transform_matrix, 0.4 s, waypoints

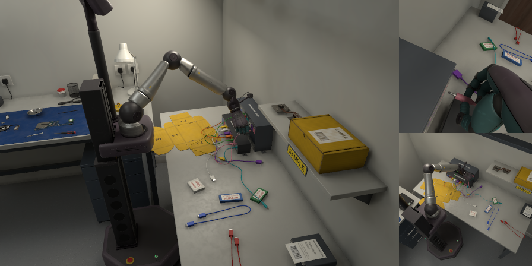R 655 -43 958, 29 -1 -96, -2 -100 0, 0, tips 18 36 105, 19 55 107, 6 45 63, -10 43 56, -22 42 51. Base. Camera 201 -1341 1819, 13 84 -53, 98 -17 -4
matrix: 0.958 -0.017 0.285 0.655 -0.016 -1.000 -0.006 -0.043 0.286 0.001 -0.958 0.958; gripper: 0.000; thumb: 0.018 0.036 0.105; index: 0.019 0.055 0.107; middle: 0.006 0.045 0.063; ring: -0.010 0.043 0.056; little: -0.022 0.042 0.051
base: 0.000 0.000 0.000

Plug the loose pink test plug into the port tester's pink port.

matrix: 0.957 -0.011 0.291 0.658 -0.010 -1.000 -0.004 -0.042 0.291 0.001 -0.957 0.960; thumb: 0.020 0.048 0.100; index: 0.022 0.041 0.097
